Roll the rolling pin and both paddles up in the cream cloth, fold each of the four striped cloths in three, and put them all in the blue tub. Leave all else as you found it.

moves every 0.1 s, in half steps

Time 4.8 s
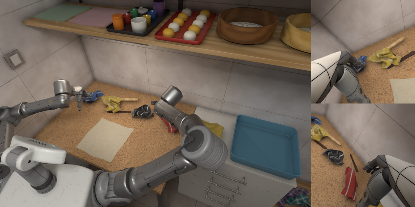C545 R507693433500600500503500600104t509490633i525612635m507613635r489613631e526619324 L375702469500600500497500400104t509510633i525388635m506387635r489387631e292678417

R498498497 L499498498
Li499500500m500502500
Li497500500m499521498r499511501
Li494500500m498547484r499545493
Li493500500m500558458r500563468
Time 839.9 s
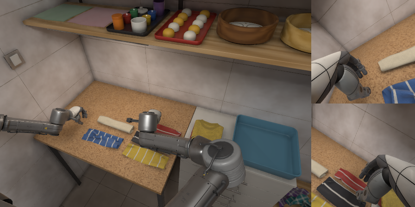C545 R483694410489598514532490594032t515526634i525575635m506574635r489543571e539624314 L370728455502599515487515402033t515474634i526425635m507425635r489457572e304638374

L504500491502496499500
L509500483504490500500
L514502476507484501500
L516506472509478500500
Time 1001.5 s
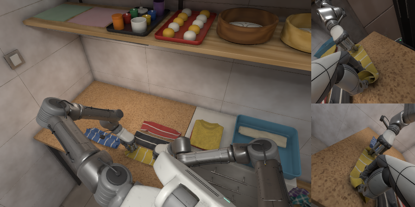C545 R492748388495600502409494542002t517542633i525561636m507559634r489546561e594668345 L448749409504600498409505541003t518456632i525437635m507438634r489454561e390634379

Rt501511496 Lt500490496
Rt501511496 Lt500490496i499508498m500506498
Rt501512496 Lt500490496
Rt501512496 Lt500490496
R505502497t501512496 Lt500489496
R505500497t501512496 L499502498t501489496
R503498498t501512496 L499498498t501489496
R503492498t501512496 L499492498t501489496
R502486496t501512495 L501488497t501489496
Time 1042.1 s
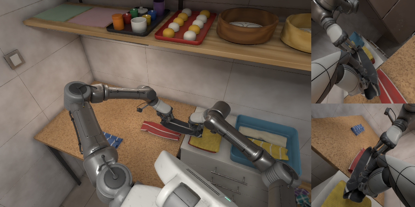C545 R547714416513598518410505543000t518545633i526559635m507557635r489547560e610687330 L505714436511597520409501542000t517457632i526440635m506441634r489453560e412627394

R564496498502502496500t501513495 L563498497506500499500t500489496
R563498497t501513495 L564496496505500497500t500489496e551498524
R564498498501500497500t501513495 L565496497505500497500t500489496
R565498497501500497500t501513495 L565496497506500499500t500489496
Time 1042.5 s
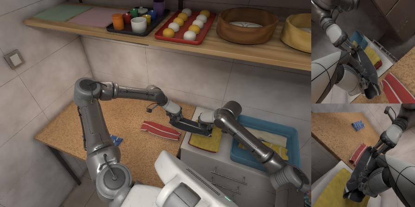C545 R560714416515597519410506543000t518545633i526559635m507557635r489547560e616686326 L518714436512597523409501542000t517457632i526440635m506441634r489453560e421626398

R565498497502500495500t501513495 L564498496506500499500t500489496
R566498495t501513495 L563498494505500497500t500489496
R564496496501502497500t501513495 L563496494505500497500t500489496e558496518
R564496496501502497500t501513495 L565496493t500489496e564492516
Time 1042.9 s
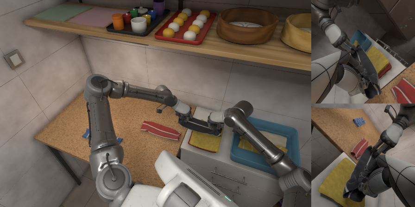C545 R573714416518596519410508544000t518545633i526559635m507557635r489547560e622685321 L531714436513596526409501542000t518457632i526440635m506441634r489453560e432625402

R566498495t501513495 L566496495504500500500t500489496
R565498493501500497500t501513495 L565498493504500500500t500489496
R567498492t501513495 L567498492503500498500t500489496
R564498491t501513495 L566498490503500498500t500489496
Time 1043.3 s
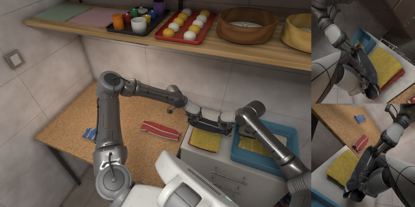C545 R587714415519596520411509544000t518545633i526559635m507557635r489547560e627683317 L545714435513595528409500542000t517457632i526440635m506441634r489453560e444623404

R567498492t501513495 L564498491t500489496e566498506
R564498491501500497500t501513495 L566496490t500489496
R561496491t501513495 L561498491502500499500t500489496
R552496491t501513495 L554498490t500489496
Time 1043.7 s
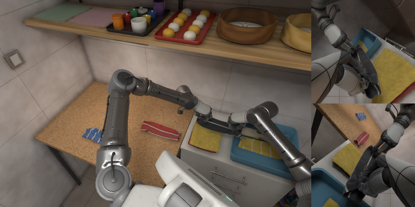C545 R599714414520596520411510544000t518545633i526559635m507557635r489547560e632681313 L557714434513595529409500542000t517457632i526440635m506441634r489453560e457623405

R544496493t501513495 L542498492t500489496
R531498494t501513495 L530498492t500489496
R518498495t501513495 L516498496t500489496
R505498497t501513495 Lt500489496
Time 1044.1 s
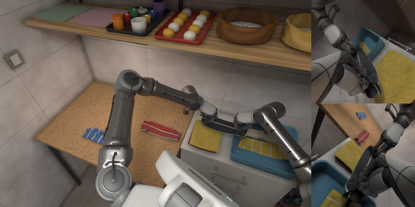C545 R606714413520596520411510544000t518545633i526559635m507557635r489547560e634680311 L564714433513595529409500542000t517457632i526440635m506441634r489453560e463623405

Rt501513495 Lt500489496
Rt501513495 L498498497t500489496
Rt501513495 L498498497t500489496
Rt501513495 Lt500489496
Rt501513495 L496498498t500489496
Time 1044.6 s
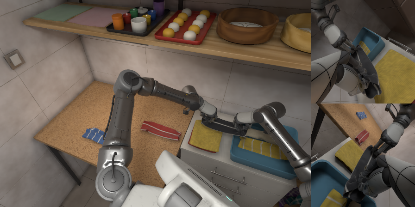C545 R606714413520596520411510544000t518545633i526559635m507557635r489547560e634680311 L564714433513595529409500542000t517457632i526440635m506441634r489453560e463623405

R496498498t501513495 L495498496t500489496
Rt501513495 Lt500489496
Rt501513495 Lt500489496
R499498498t501513495 Lt500489496
Rt501513495 Lt500489496
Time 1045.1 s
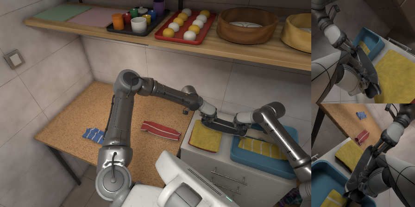C545 R606714413520596520411510544000t518545633i526559635m507557635r489547560e634680311 L564714433513595529409500542000t518457632i526440635m506441634r489453560e462623405

Rt501513495e486518508 Lt500489496
Rt501513495e465548515 Lt500489496
Rt501513495e446570522 Lt500489496
Rt501513495e432572527 Lt500489496
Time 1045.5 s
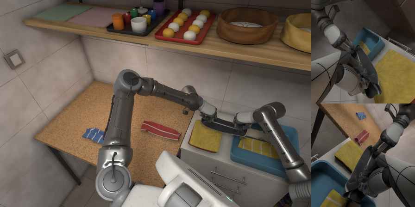C545 R606713413520596520411509544000t518545633i526559635m507557635r489547560e628689313 L564714433513595529409500542000t518457632i526440635m506441634r489453560e462623405

Rt501513495e425566531 Lt500489496
Rt501513495e421556535 Lt500489496
Rt501513495e418548537 Lt500489496
Rt501513495e414538539 Lt500489496
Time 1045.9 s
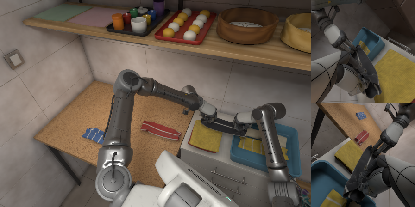C545 R606714413520596520411509544000t518545633i526559635m507557635r489547560e613701318 L564714433513595529409500542000t517457632i526440635m506441634r489453560e462623405

Rt501513495e426524535 Lt500489496
Rt501513495 Lt500489496
Rt501513495 Lt500489496
Rt501513495 Lt500489496
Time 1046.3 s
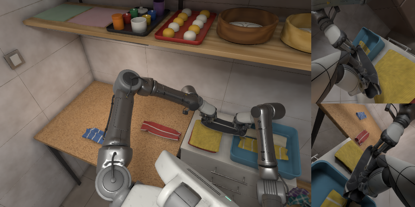C545 R606714413520596520411510544000t518545633i526559635m507557635r489547560e604705322 L564714433513595529409500542000t517457632i526440635m506441634r489453560e462623405

Rt501513495 Lt500489496
Rt501513495 Lt500489496
Rt501513495 Lt500489496
R505498497t501513495 L505498497t500489496
R516498496t501513495 L515498494t500489496
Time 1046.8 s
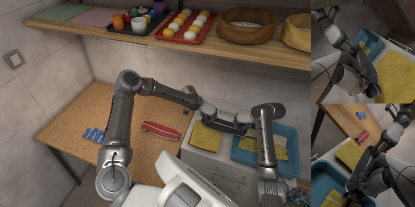C545 R607714413521596520411510544000t518545633i526559635m507557635r489547560e604705322 L564714433514595529409500542000t518457632i526440635m506441634r489453560e463623405

R527498494t501513495e527486491 L526498492t500489496e533502497
R535498492t501513495e535482489 L536498491502498499500t500489496e542502497
R542498490t501513495 L544498489t500489496e545508498
R547498489t501513495 L548498487t500489496e547516498
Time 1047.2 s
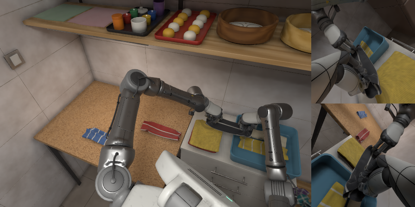C545 R613714412520596520411510544000t518545633i526559635m507557635r489547560e609702320 L571714432513595530409500541000t517457632i526440635m506441634r489453560e470622404

R549498489t501513495 L549498489t500489496e549518497
R548498487t501513495 L549498486t500489496e548518496
R549498486t501513495 L549498486t500489496e550518495
R549500486500502500500t501513495 L548498484t500489496
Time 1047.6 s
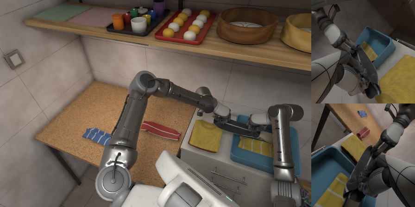C545 R625714410520596520411510544000t518545633i526559635m507557635r489547560e614700318 L583714429513595530409500541000t517457632i526440635m506441634r489453560e479624403

R548500484t501513495 L547498482t500489496
R546498481498500501500t501513495 L546498481t500489496
R547498478t501513495 L546500481t500489496
R545498479t501513495 L546500476t500489496
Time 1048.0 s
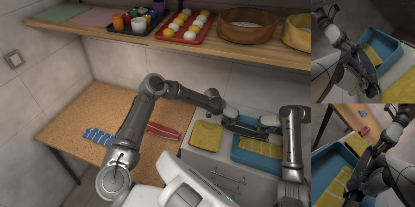C545 R635714406520596519411509544000t518545633i526559635m507557635r489547560e619698316 L593715426513595530409500541000t517457632i526440635m506441634r489453560e488626401

R548500475t501513495 L548500475t500489496e553514484
R551498473t501513495 L551498473t500489496
R555500471498500501500t501513495 L555500471t500489496
R556500473497500502500t501513495 L555500471t500489496
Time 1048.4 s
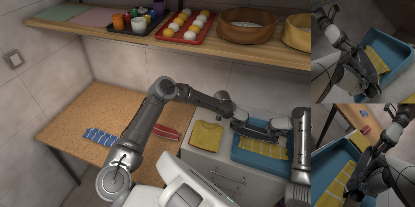C545 R646715401519596518411509544000t518545633i526559635m507557635r489547560e624695313 L605715421513595530409500541000t517457632i526440635m506441634r489453560e498627397

R556500473496500500500t501513495 L553500472500500500500t500489496
R551500473t501513495 L551500473t500489496
R546498476497500499500t501513495 L545502474t500489496
R538500478t501513495 L540502477t500489496e543526478
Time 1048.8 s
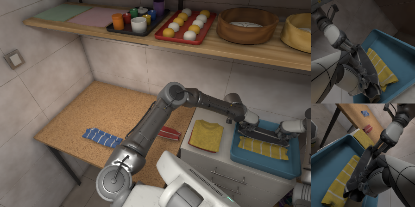C545 R657715396518597516411510544000t518545633i526559635m507557635r489547560e629691310 L616716416513595529409499541000t517457632i526440635m506441634r489453560e507632393

R530502483t501513495 L530502483t500489496
R518504487t501513495 L518502487500500500500t500489496
R509512492t501513495 L509514492t500489496
R506526494t501513495 L506528494t500489496
